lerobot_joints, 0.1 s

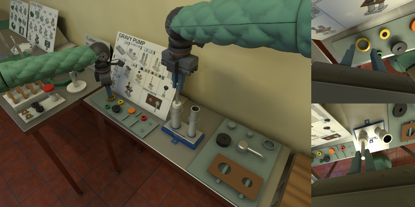R joints -48 139 40 93 120 -71 66, 839 -346 236, 0 0 -100, -54 -84 0, 11. L joints 86 13 -90 60 87 -87 -19, 986 -7 58, 0 0 -100, -91 -42 0, 40. Torso joints 587. Base. Camera 310 -368 637, 72 14 -68, 16 -99 -3
{"right_j1.pos": -48.4, "right_j2.pos": 139.2, "right_j3.pos": 39.8, "right_j4.pos": 92.9, "right_j5.pos": 120.5, "right_j6.pos": -70.9, "right_j7.pos": 66.1, "right_grip.pos": 10, "left_j1.pos": 86.5, "left_j2.pos": 13.5, "left_j3.pos": -90.4, "left_j4.pos": 60.0, "left_j5.pos": 87.1, "left_j6.pos": -86.7, "left_j7.pos": -18.7, "left_grip.pos": 37, "t1.pos": 587.4, "forward.pos": 0.0, "left.pos": 0.0, "turn_left.pos": 0.0}

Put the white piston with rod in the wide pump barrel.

{"right_j1.pos": -49.0, "right_j2.pos": 139.1, "right_j3.pos": 39.6, "right_j4.pos": 93.2, "right_j5.pos": 120.1, "right_j6.pos": -70.1, "right_j7.pos": 66.3, "right_grip.pos": 7, "left_j1.pos": 86.5, "left_j2.pos": 13.4, "left_j3.pos": -90.4, "left_j4.pos": 59.9, "left_j5.pos": 87.1, "left_j6.pos": -86.7, "left_j7.pos": -18.7, "left_grip.pos": 37, "t1.pos": 587.3, "forward.pos": 0.0, "left.pos": 0.1, "turn_left.pos": 0.0}
